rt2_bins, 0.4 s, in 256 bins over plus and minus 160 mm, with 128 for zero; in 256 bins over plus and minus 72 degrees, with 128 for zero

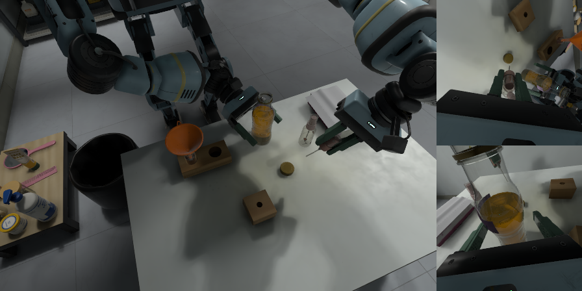R 518 130 53, 85 38 -38, 40 -91 0, 97. L 659 202 128, -23 -45 -86, -73 -51 46, 23. Base. Camera 862 -95 565, -56 14 -82, 35 93 -8

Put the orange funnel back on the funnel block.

0 121 125 131 128 128 128 14 128 128 128 128 128 128 225 128 128 128
